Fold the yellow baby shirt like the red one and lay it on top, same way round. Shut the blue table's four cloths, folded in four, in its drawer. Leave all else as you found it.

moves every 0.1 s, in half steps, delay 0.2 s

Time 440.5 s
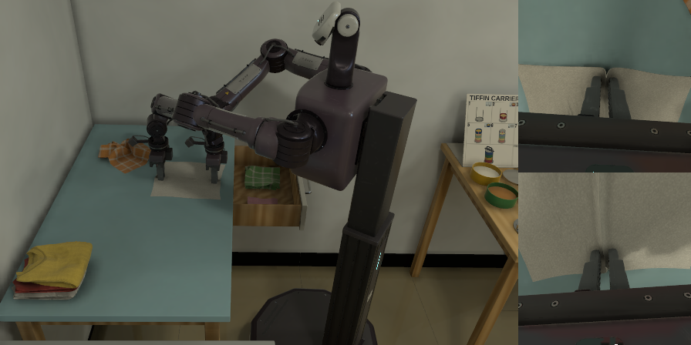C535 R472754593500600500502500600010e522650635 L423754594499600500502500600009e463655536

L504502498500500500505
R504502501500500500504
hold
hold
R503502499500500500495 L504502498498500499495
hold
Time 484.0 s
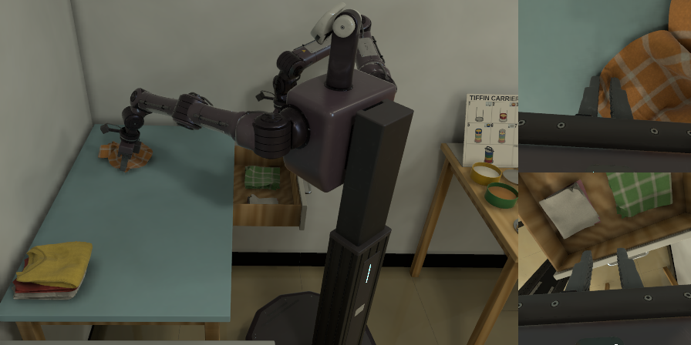C535 R529726622498600493526507596030e593633659 L386754606474596498494500600012e459667558

L506502495501500498497
L506502495501500498505
hold
hold
L506502495500500500497
hold
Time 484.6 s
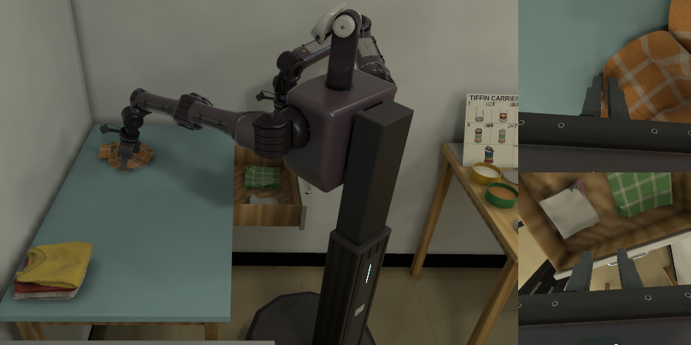C535 R529726622498600493526507596030e593633659 L386754606474597498494500600008e459667559

L509502494500500500505
hold
L506502495500500500495
hold
hold
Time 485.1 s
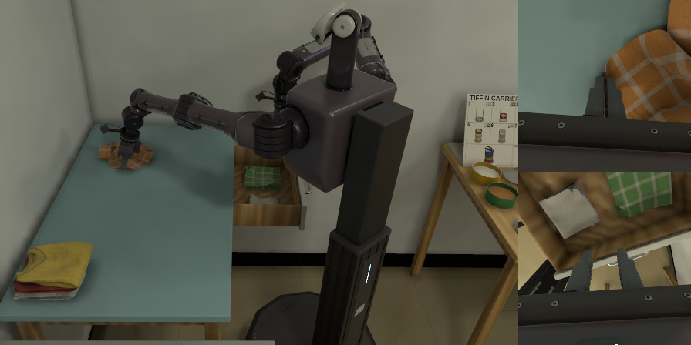C535 R529726622498600493526507596030e593633659 L386754606474597498494500600004e459667559

hold
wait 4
L507494493
L507480493
L505468493
L506462495
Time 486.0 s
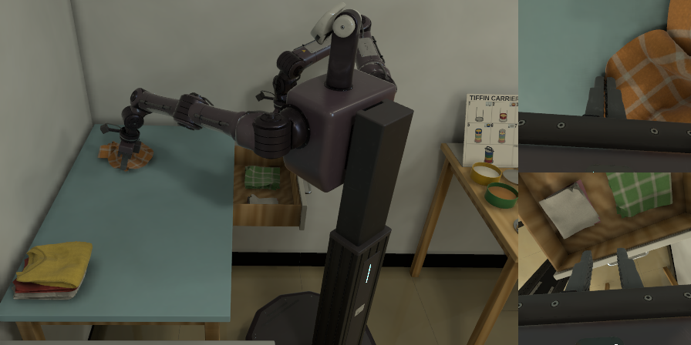C535 R529726622499600493526507596030e593633659 L386752606474597498494500600002e458665558

L509464494
L507464493
L506472495
hold
L505496496
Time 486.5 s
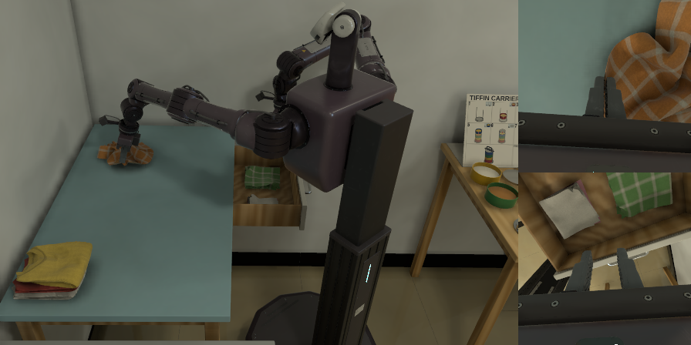C535 R529726622498600493526507596030e593633659 L386744606474597498494500600002e455659555

hold
L506498495
hold
hold
hold
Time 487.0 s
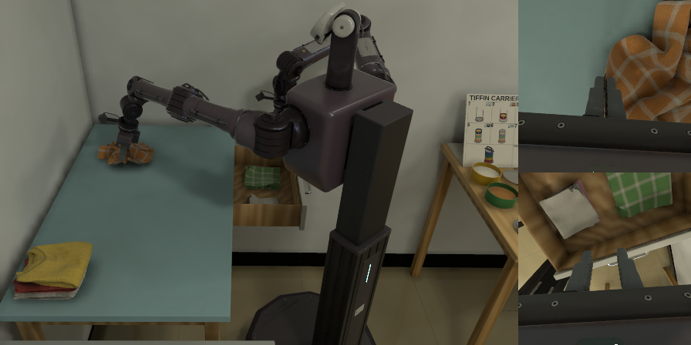C535 R529726622499600493526507596030e593633659 L386743606474597498494500600002e455659555

hold
L507498493
hold
hold
hold
hold
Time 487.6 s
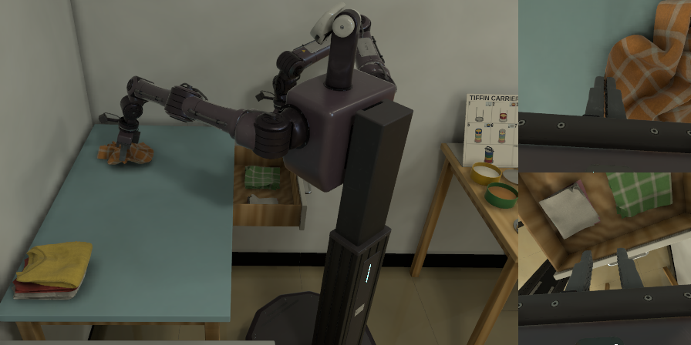C535 R529726622499600493526507596030e593633659 L386743605474597498494500600002e455658554

R503494499 L505494496
R503482499e497484501 L505480496e504488505
R501466498e497468501 L505462496e504470505
R502452497e498460499 L506450495e504464505
R502456497e497464501 L506456495e504470508
R503462499e497466501 L505462496e506472509
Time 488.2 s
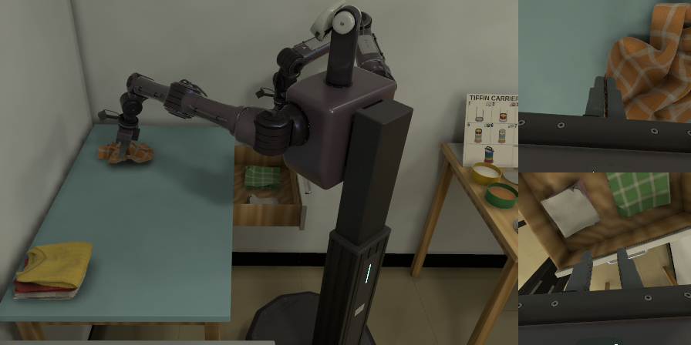C535 R529720622499600493526507596030e593626658 L386738606474597498494500600002e454651553

R502468501e496468502 L505468496e506476509
R500466500e496466502 L505464496e506474509
R501466498e494466501 L503466495e506474509
R504478498e493472503 L505476496e508482513
Le509498516
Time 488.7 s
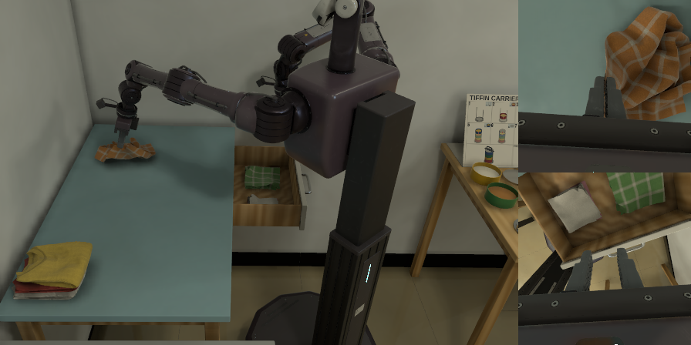C535 R529709622499600493526507596030e593617658 L386726605474597498494500600002e454641553

hold
hold
hold
hold
hold
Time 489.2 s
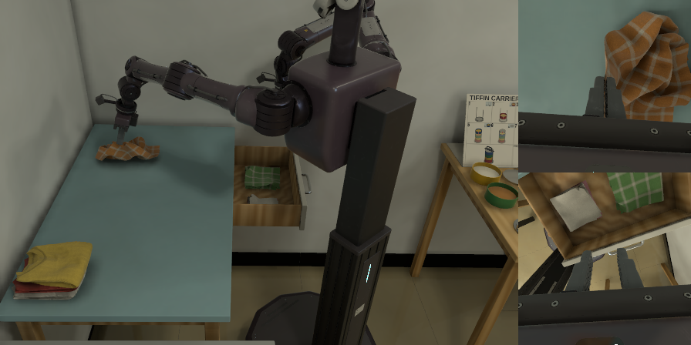C535 R529708622499600493526507596030e593615658 L386726606474597498494500600002e455640554

R490498500500512507500 L517476500502500501500
R477498506501522513500 L527456507
R475498507500526514500 L530450506499500502500
R475500507499526516500 L530452506499500502500
R475500507501526516500 L530450506
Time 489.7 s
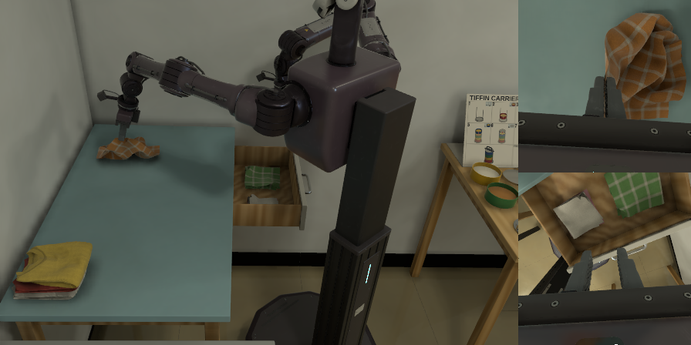C535 R525708623492600494536508593030e595617659 L389720607474596499494500600002e453634550

R475498507501526516500 L530450509
R474498506500524514500 L529452508502500501500
R475498507499524516500 L529452508
R481498506494522520500 L531454504502500501500
R491500503488516521500 L534458504502502501500
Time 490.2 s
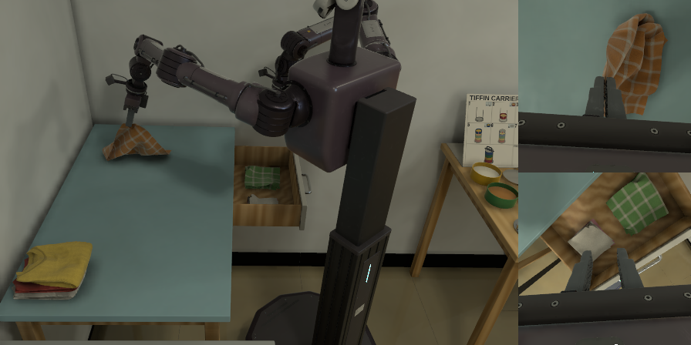C535 R518708626477597498556515582030e597620660 L397706610472596499494499600002e452626546

R494502501485514521500e547524506 L536460501503502499500e502470489
R493502500485514521500 L536460501504502501500e502468489
R493500500485514521500 L535460502504502501500e506470492
R493500500484514520500 L534462499e509470494
R490500500484514520500 L532460500503502499500e507472493
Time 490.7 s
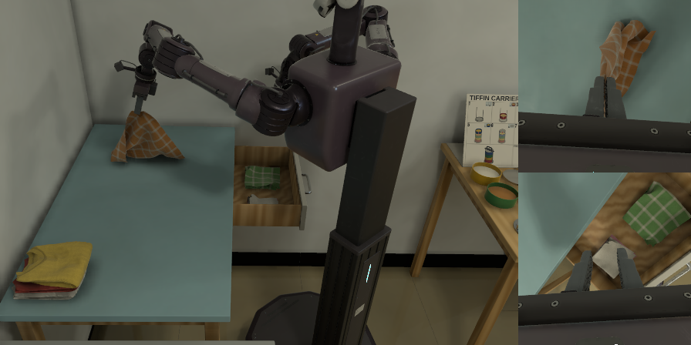C535 R515709627457590492563536569030e611627662 L406695611471596502496496600002e452617541

R490500500485514521500 L533462501504502501500e506478492
R492500502485514521500 L533462501506502499500e507476493
R493498500485514521500 L533460501e513470495
R492498502485514521500 L533458501503500499500e513472495
R492498502485514521500 L533460501504502501500e513472495
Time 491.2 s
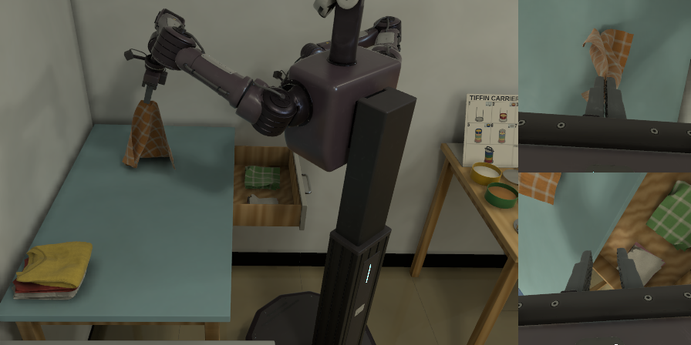C535 R512709627439578486562558553030e624635660 L414685612472596506497493600002e454608536

R492498502484514523500 L533462501e516470494
R492500502485514521500 L536460501503502499500e515472496
R487500501485514521500 L543458501503502499500e519468496
R484500499485514521500 L549456502504500501500e522466496
R484500499486512520500 L554456503504500501500e522468496
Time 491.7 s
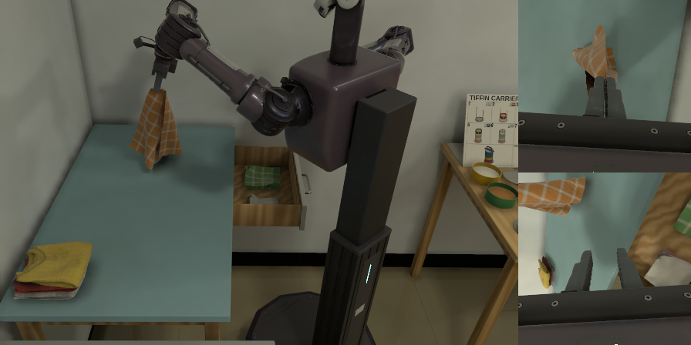C535 R509709628423562486554576535030e632642657 L424674613472595510499490599002e458599533

R483498500486512520500 L555456501e527466497
R482498498486514520500 L555456501503502499500e527468497
R482500498486514520503 L555454501503502499500e528468495
R482500498486512520500 L555454501504500498500e531468497
R484500499486512520500 L555456501506500499500e537466496
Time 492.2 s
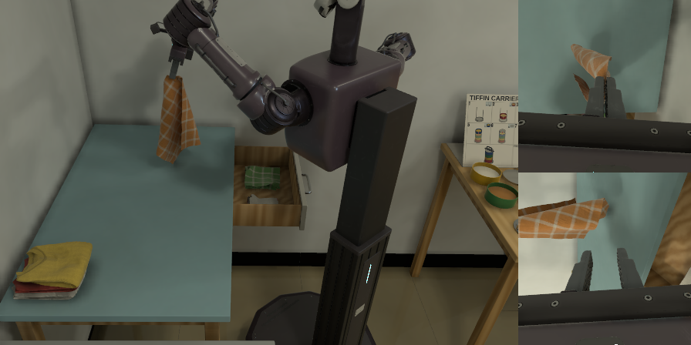C535 R504709629411544489542589518030e632647657 L439662614472595513500486599002e465589530

R484498499486514520500 L555456501e534470497
R486498500486514520500 L550458501503502499500
R491500499492508512500 L530474499
L508492498
hold
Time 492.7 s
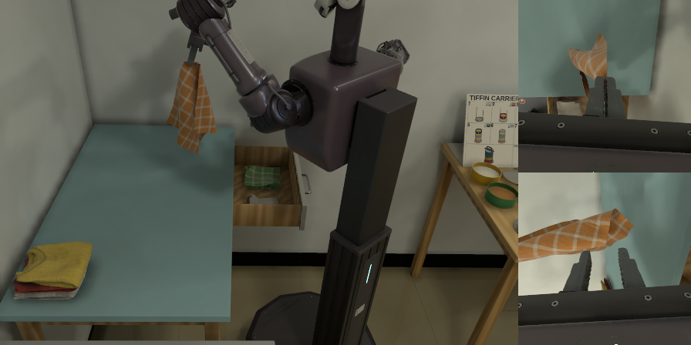C535 R500709629404526496526597501033e627654657 L453650615472595516501483599002e473582528

hold
hold
hold
hold
hold
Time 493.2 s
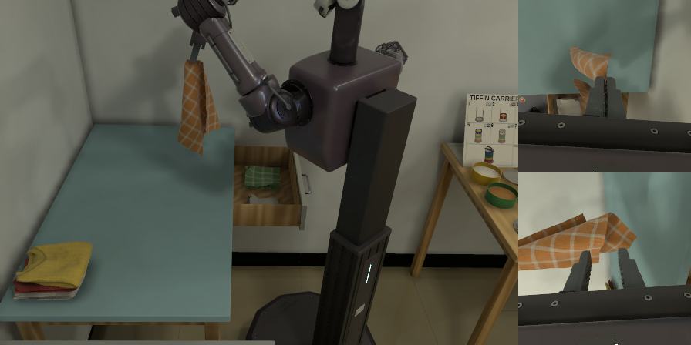C535 R499709629404526496526597501033e627654657 L453650615472595516501483599002e473582529

hold
hold
hold
L499500497
R498498496 L497500498
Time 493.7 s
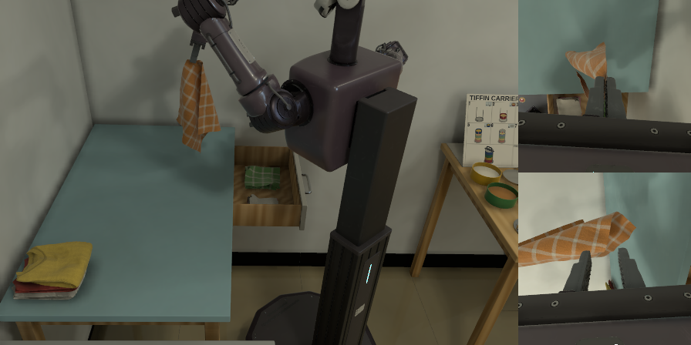C535 R499709629404526496526597501033e627654657 L453650615472595516501483599002e473582529

hold
hold
hold
hold
hold
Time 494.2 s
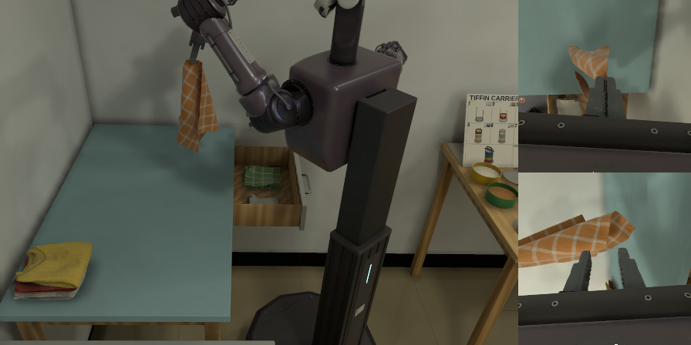C535 R499709629404526496526597501033e627654658 L452650616472595516501483599002e473583529

hold
hold
hold
hold
hold
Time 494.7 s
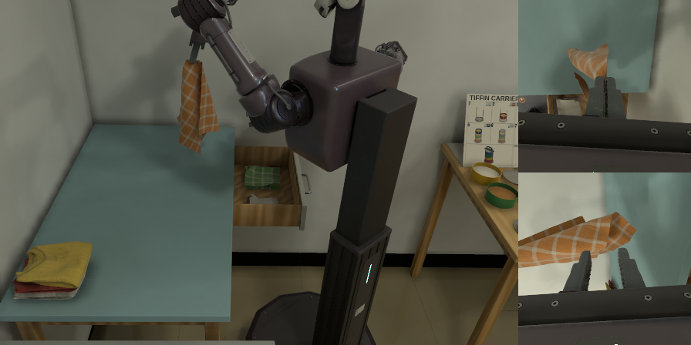C535 R499709629404526496526597501033e627654658 L453650616472595516501483599002e473583529

hold
hold
hold
hold
hold
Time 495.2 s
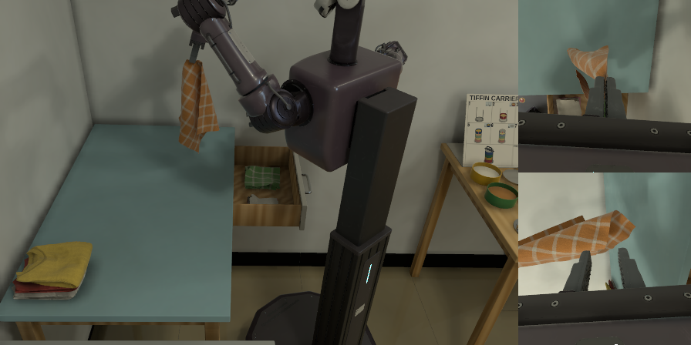C535 R499709629404526496526597501033e627654658 L452650616472595516501483599002e473583529

hold
hold
hold
hold
hold
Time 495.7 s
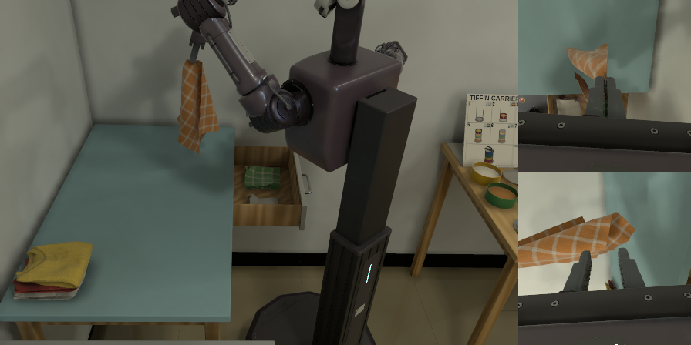C535 R499709629404526496526597501033e627654658 L452650616472595516501483599002e473583529

hold
hold
hold
hold
hold
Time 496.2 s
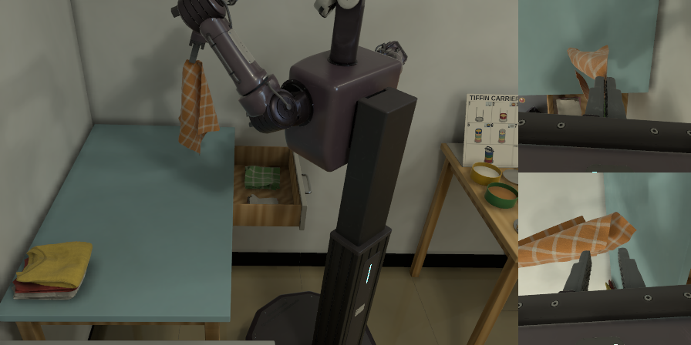C535 R499709629404526496526597501033e627654658 L452650616472595516501483599002e473583529

hold
hold
hold
hold
hold
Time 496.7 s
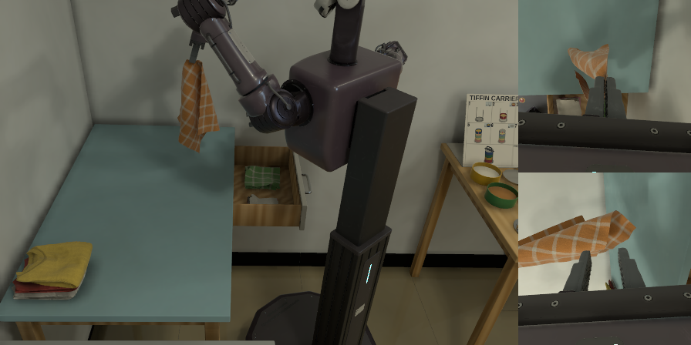C535 R499709629404526496526597501033e627654658 L452650616472595516501483599002e473583529

hold
R501496496509498501500 L499498497496512502500
R500494493519494501500 L498498496492526504500
R498494492522492500500 L498498496492532504500
R497494493522492500500 L498498496492532504500
R497494493522494500500 L498498496491530503500
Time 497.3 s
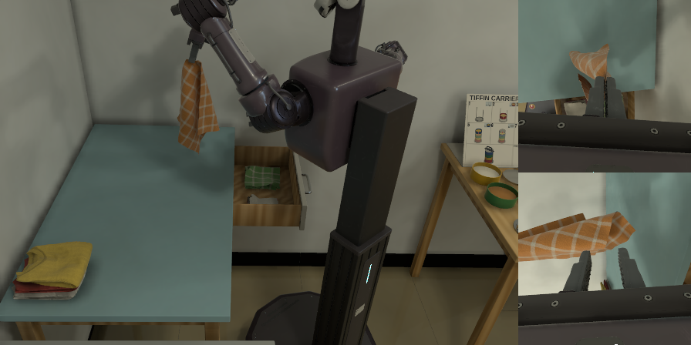C535 R499709629404526495525596513033e627654658 L452650616473595516517488598002e473582529

R499494494522494500500 L498500496491530503500
R499494494522494500500 L499500497492530504500
R499494494522494500500 L499498497492530504500
R498494492522492500500 L499498494489532505500e513492506
R497494493523492499500 L499498494489532505500
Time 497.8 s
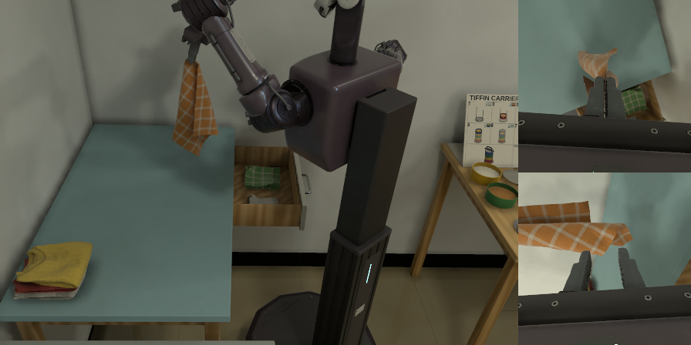C535 R498707628404527495524591534033e626653658 L451650616474595516545497589002e474581529

R499494494522494500500 L498498496491530503500
R499494494522494500500 L497498498492530504500
R497494493520494499500 L498498496492530504500
R497492493522494500500 L499500494491530503500
R498494492522492500500 L498500496491530503500
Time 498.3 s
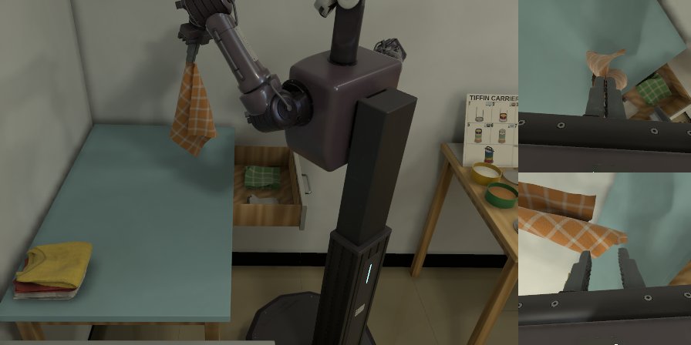C535 R497706626404529494521581555033e625652659 L451650615475596515571508570002e477579529

R500494493522492500500 L498498496491530503500
R499494494522494500500 L498498496491532503500e496506509
R497494493522494500500e491490506 L498500496492532504500
R496494492522494500500 L498500496492530504500
R493492493522494500500 L496498495491532503500
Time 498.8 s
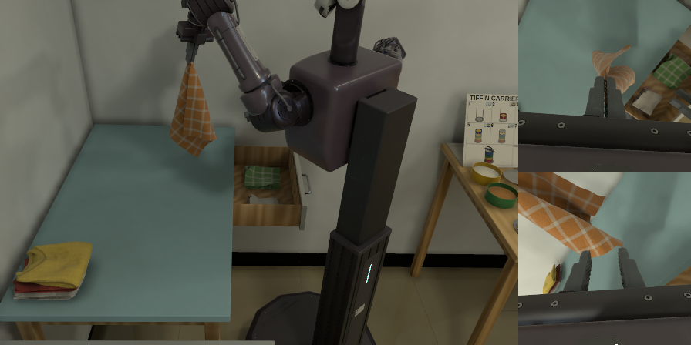C535 R497704625405530494516567572033e624650659 L450650615475596514588516545002e477579530

R494492491522492500500 L498498496491532503500
R494492491522492500500 L498498496492532504500e498504506
R493494493520494499500 L498498496493532503500
R493494493520494499500 L496500495492532502500e493506507
R494494491522494500500 L496500495491532503500e490508510
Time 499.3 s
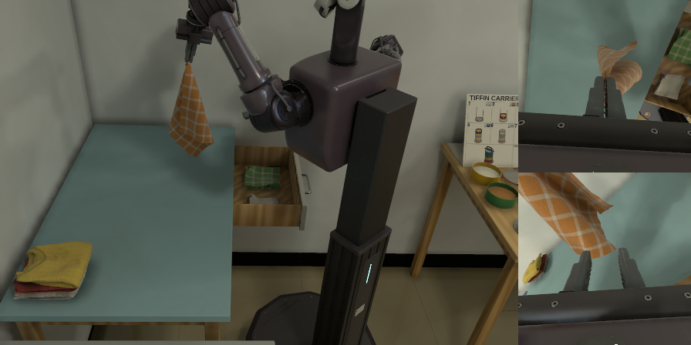C535 R495703624405531494512553584033e622649660 L449650615476596513596521517002e478579530

R494494491523494499500 L498500496491532503500
R493492493522494500500 L498498496493532503500
R493492493522492500500 L498496496493532503500
R494494491522492500500 L498498496491532503500
R493494493522494500500 L498500496491532503500e499504512
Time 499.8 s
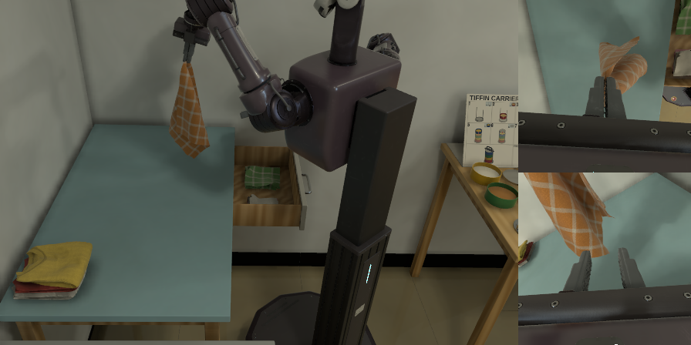C535 R493701622406532495506534594033e619648661 L448650615478597512596524485002e477579530

R495494494522494500500 L496500495492532504500
R493494493522494500503 L496500495493532503500e496504509
R494492491522494500500 L498498496492532502500
R494492491522492500500 L496498495491532503500
R495494494522492500500 L498498496492532504500
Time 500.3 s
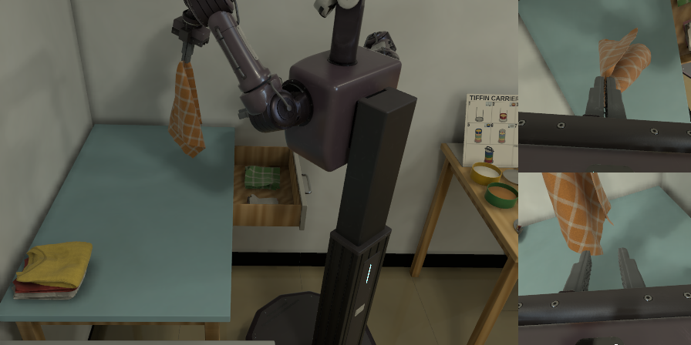C535 R491700621406533496500514599033e616647662 L447650614479597511586524454002e478579531

R495494494520494499500 L499498497493530503500e500504510
R496496495513498499500e483490503 L498500496494518501500
hold
R501500498500500500500
L502498497
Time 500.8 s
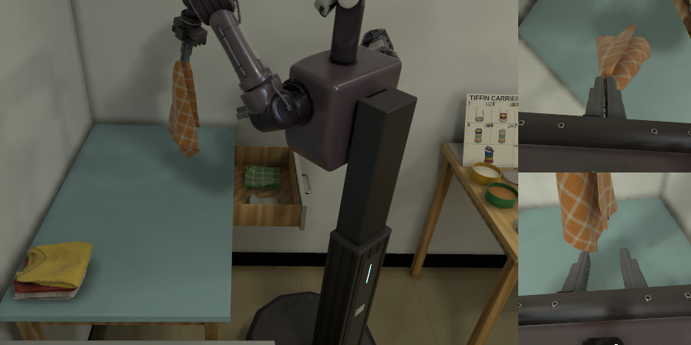C535 R489699620406534497496500600036e613645662 L446650614479597510574523436002e478579532

hold
hold
L502498497
R501498498 L502498497
hold
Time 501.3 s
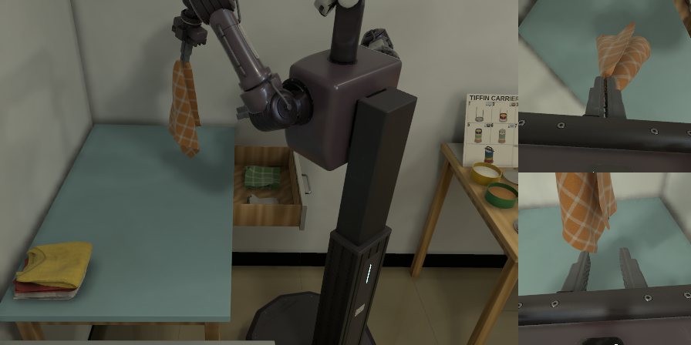C535 R490699620406534496496500600036e613645662 L446650614479597510574523437002e478579532

hold
hold
hold
hold
hold
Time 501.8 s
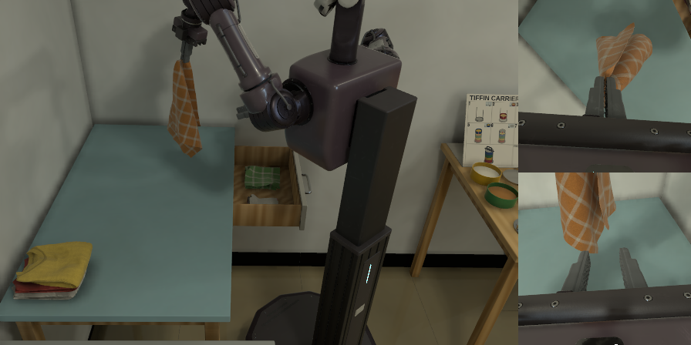C535 R490699620406534496496500600036e613645662 L446650614479597510574523437002e478579532

hold
hold
hold
hold
hold
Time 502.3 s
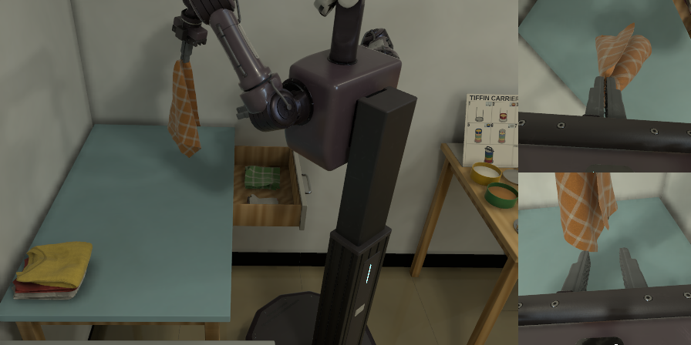C535 R490699620406534496496500600036e613645662 L446650614479597510574523437002e478579532

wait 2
R472508495501500506500
R440518495499500512500
R427522493500500514500
R427522493500500514500
R430520493500500514500
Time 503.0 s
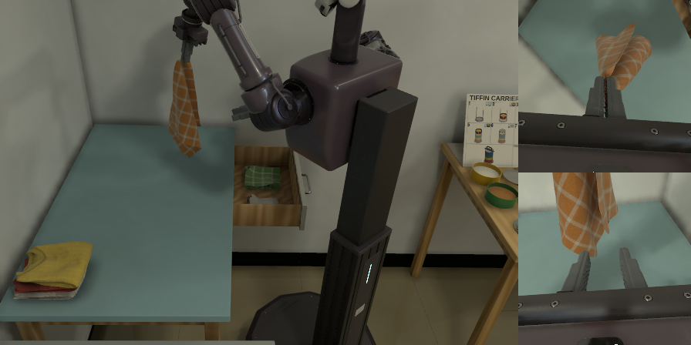C535 R479702620404528496496500600036e602651663 L446650614479597510574523437002e478579532

R436518495498500513500
R447514495500500507500e443522487
R456508497501500503500e451508490
R461504497
R461506497
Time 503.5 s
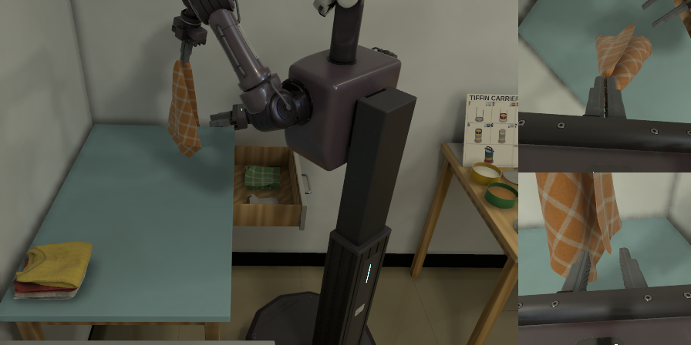C535 R463707619402519496496500600036e586658660 L446650614479597510574523437002e479579532

R461506497
R463506497
R480504498
R496500499
R503498499
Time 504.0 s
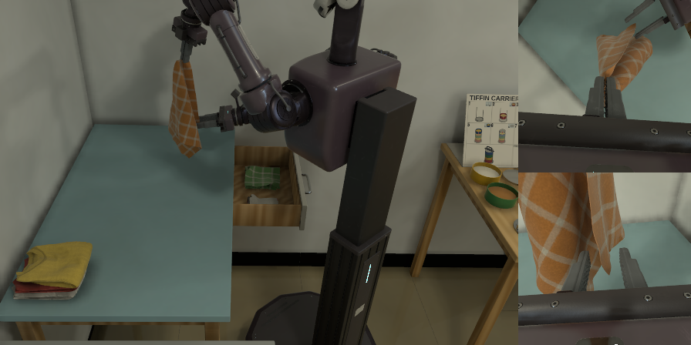C535 R452709618402519496496500600036e578660657 L446650614479597510574523437002e479579532

R503498499500500500487
hold
hold
hold
hold
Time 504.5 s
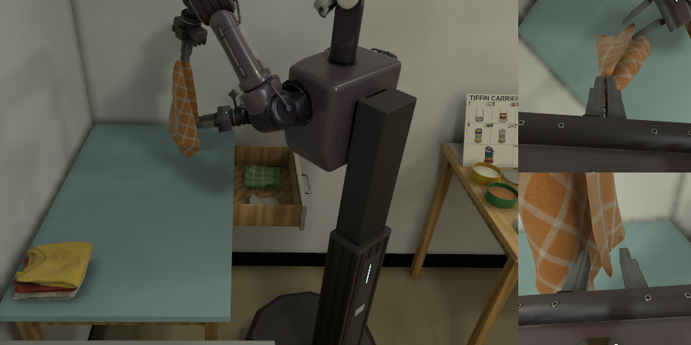C535 R452709619402519496496500600036e578660657 L446650614479597510574523437002e479579532

hold
R504498498500500500489
hold
hold
R501498498502500501488
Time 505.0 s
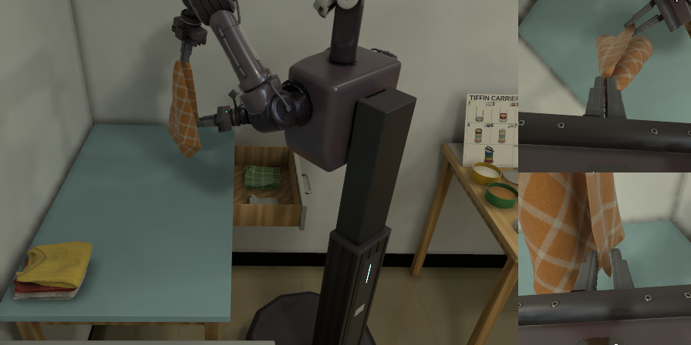C535 R452709618402519496496500600012e578660657 L446650614479597510574523437002e479579532

hold
R501498498500500500500
hold
hold
hold
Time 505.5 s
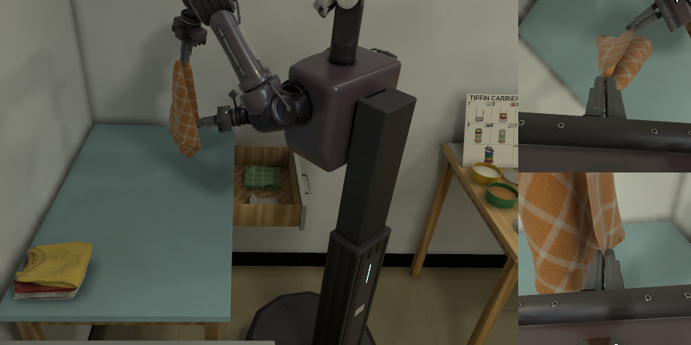C535 R452709618402519496496500600002e578660657 L446650614479597510574523437002e479579532

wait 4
R518492498501500488500 L495506497498506499500
R536486498501500477500 L489512495497512498500
R541482497502500472500 L486514495497514498500
R542482495502500472500 L486514495497516498500e480516508
R541482497501500474500 L486514493498516496500e477518509
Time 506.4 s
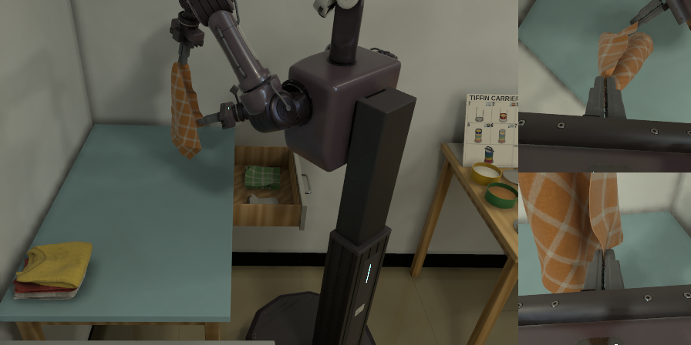C535 R458707618405532496496500600002e582653660 L444652614481598509570520431002e477580532

R541484497499500473500 L485514494498514496500e483516510
R541484497500500471500 L485514494497514498500e488514514
R541482497502500472500 L486516493497514498500
R537480496502500470500 L487518494497514498500e485516514
R532476493502500465500 L486522495497514498500e481522516
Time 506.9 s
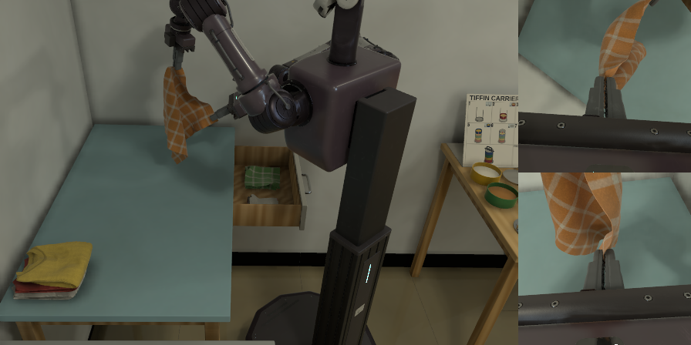C535 R470702618418558496496500600002e587641662 L439657612486599509559516421002e473583532

R529476493502500465500 L485524494495514497500e483520517
R529476493502500465500 L483524493496514495500
R529474493502500465500 L485524494498514496500
R530474492502500465500 L487524494497514498500
R533474491502500465500 L487522494497514498500
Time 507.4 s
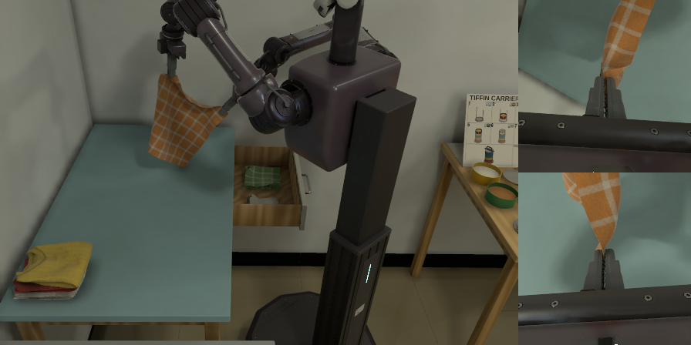C535 R477695617438579497496500600002e581626659 L434664612490599507549511414002e469588534

R531472494502500465500 L488522496497514498500
R523472494501500467500 L491524496498512496500
R517476492502500470500e459460467 L495524497498510496500
R515476493502500472500e461452461 L495524497498508496500e485524514
R515474493502500472500e465448456 L495524497498508496500e483526515
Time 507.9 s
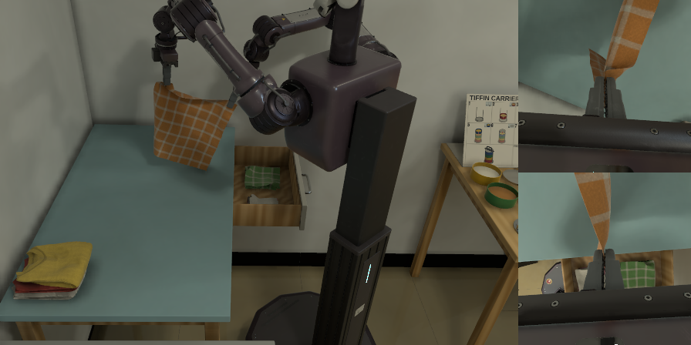C535 R484689615466594499496500600002e571615652 L431671611494600505538507408002e467590536

R515474493500500471500e464448451 L497522498501508496500
R516474494500500471500e465450445 L498522496499508497500
R516472494502500472500e466454440 L498524496498508496500
R516474494503500475500e466460440 L497522498498508496500
R509484497501500484500e477478462 L498512499
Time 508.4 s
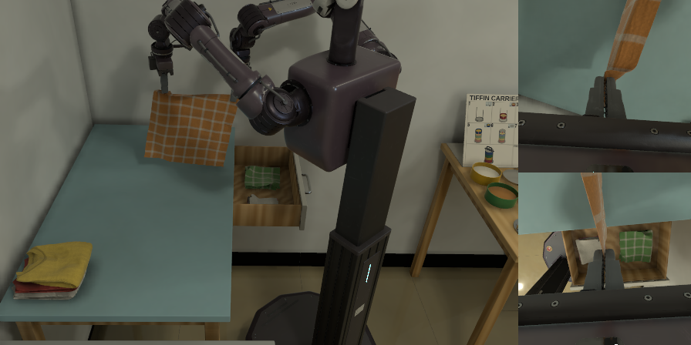C535 R487681613495600500496500600002e562600638 L429678610499600504531504405002e463595538

R506494499e490494486
hold
hold
hold
hold
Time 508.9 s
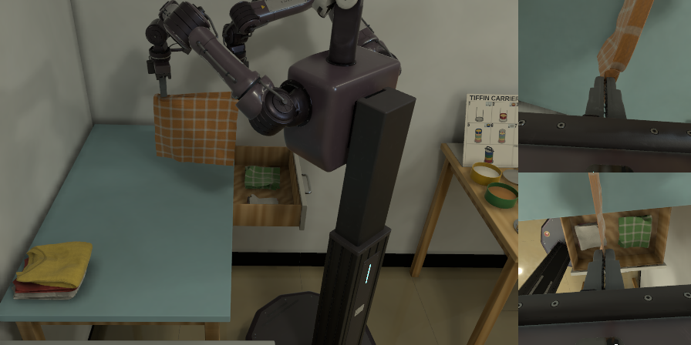C535 R488679613500600500496500600002e560597633 L428679610500600504530504405002e463596539

hold
R504500501
hold
hold
R506498499
